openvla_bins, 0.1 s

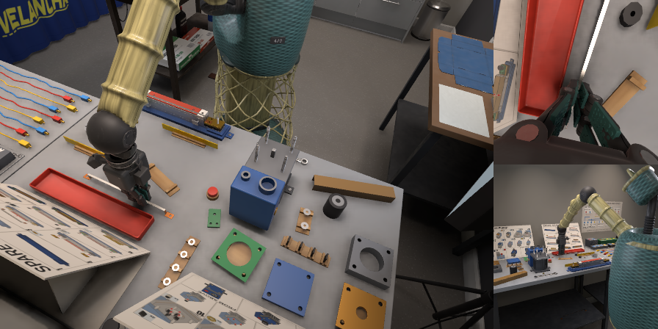R -276 80 720, -8 62 78, 41 -69 59, 5. Base. Camera 668, 8 -62 -78

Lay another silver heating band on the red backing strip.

130 117 124 128 128 128 0 128 128 128
